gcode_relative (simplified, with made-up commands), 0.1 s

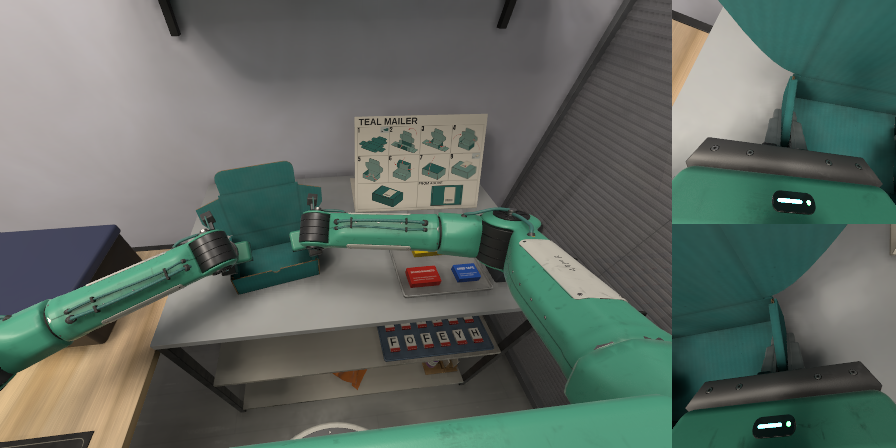R 642 17 24, 53 11 -84, 19 -98 -1, 9. L 600 223 33, 56 11 -82, 19 -98 0, 9. Base. Head -6 46. Camera 132 -8 626, 69 -7 -72, -10 -100 0

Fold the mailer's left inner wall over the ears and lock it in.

T1 G91 G1 X0.0 Y0.0 Z0.0 A0.0 B0.0 C0.0 S6.8
T2 G91 G1 X0.0 Y-0.2 Z-6.4 A0.1 B-0.1 C-0.1 S4.7
